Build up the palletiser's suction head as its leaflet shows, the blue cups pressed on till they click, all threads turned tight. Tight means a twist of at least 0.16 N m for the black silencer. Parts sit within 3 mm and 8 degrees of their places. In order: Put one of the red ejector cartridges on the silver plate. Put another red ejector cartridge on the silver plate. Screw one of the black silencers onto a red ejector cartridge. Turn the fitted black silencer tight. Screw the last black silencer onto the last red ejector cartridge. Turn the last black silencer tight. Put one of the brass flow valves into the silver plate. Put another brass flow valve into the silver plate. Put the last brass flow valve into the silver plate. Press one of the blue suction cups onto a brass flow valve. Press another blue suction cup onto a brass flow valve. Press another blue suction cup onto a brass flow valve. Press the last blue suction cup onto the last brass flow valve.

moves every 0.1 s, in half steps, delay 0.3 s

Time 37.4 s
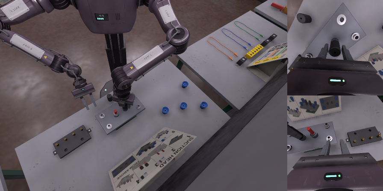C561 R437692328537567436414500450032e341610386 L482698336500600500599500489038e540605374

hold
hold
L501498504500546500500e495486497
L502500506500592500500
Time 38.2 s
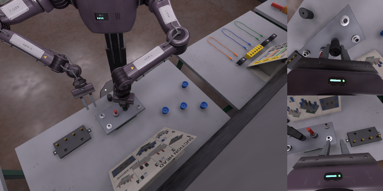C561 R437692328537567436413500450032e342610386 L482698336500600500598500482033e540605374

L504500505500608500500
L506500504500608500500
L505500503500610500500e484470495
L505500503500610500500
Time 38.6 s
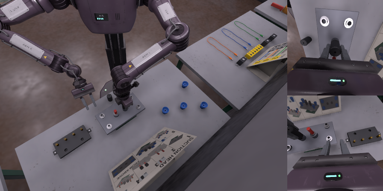C561 R437692328537567436414500450032e341610386 L482698336500600500553500415033e539598373

L505500503500608500500
L505500503499608498500
L504500501499610498500e473464496
L504500501500610500500
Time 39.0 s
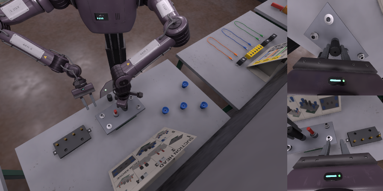C561 R437692328537567436414500450032e342610386 L482698336500600500473500404033e536592372

L504500501499608498500e482484497
L504500501499608498500e493498498
L504500499500608500500e497504499
L504500499500608500500e496500499
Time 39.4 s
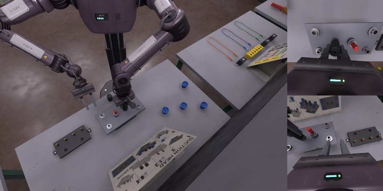C561 R437692328537567436414500450032e342610386 L482699337500600500411500454033e532585372

L502500499500608500500e493504498
L502500499500608500500e493502498
L502500499500608500500e493500498
L500500500500608500500e497504499
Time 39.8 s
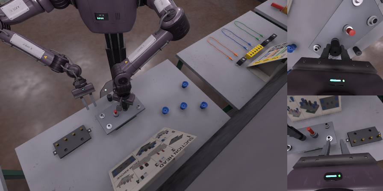C561 R437692328537567436414500450032e342610386 L482699337500600500406500534033e532584371

L500500500500608500500e502506499
L501500502500608500500e497504499
L501500502500608500500e497504499
L499500503500608500512
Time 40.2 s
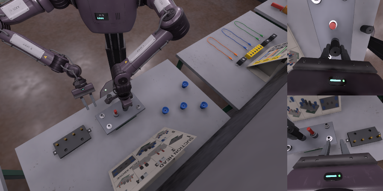C561 R437692328537567436414500450032e342610386 L483699336500600500462500592033e532584371

L499500503500608500500
L499500504500602500500
L499500504500562500500
L501498504500522500500
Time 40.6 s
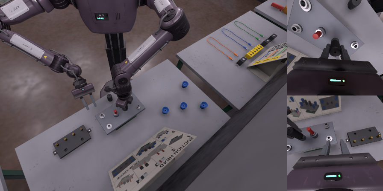C561 R437692328537567436414500450032e342610386 L483699336500600500542500591033e531583371

hold
L503498503500492500500
L503500503500456500500
L503500501498418501500
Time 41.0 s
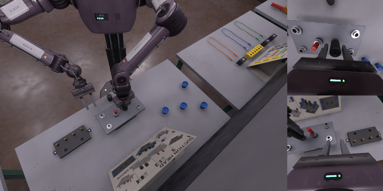C561 R437692328537567436414500450032e342610386 L482699336500600500580500560045e527579371

L501498502498400501500
L501498504500398500500
L503500503500398500500
L503500501500398500500
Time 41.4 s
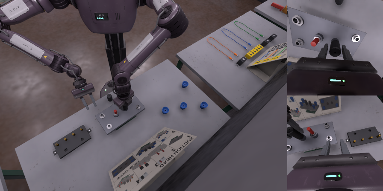C561 R437692328537567436414500450032e342610386 L482699336500600500556500583045e530582371

L501498502500398500500
L501498504500398500500
L503500503498398501500
L503500503498398501500
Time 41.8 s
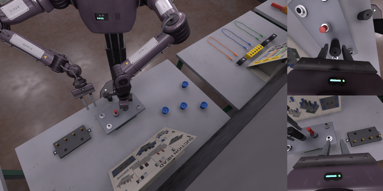C561 R437692328537567436414500450032e342610386 L482699336500600500481500598045e535589372

L501498504500398500500e505524503
L501498502500398500500
L501498502500398500500
L501500504500398500500
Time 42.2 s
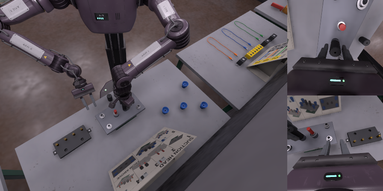C561 R437692328537567436414500450032e342610386 L483699336500600500417500556045e538596373

L503500501500398500500
L503500501500398500500e498516501
L501498504500398500500e495498497
L499498504498400501500
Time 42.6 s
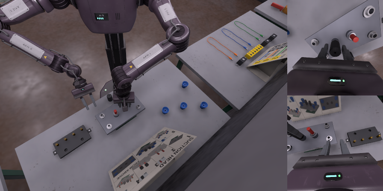C561 R437692328537567436414500450032e342610386 L482699336500600500402500482045e540602374

L501498502500400500500e498500501
L503500503500398500500
L501498502500398500500e492498496
L501500504500398500500
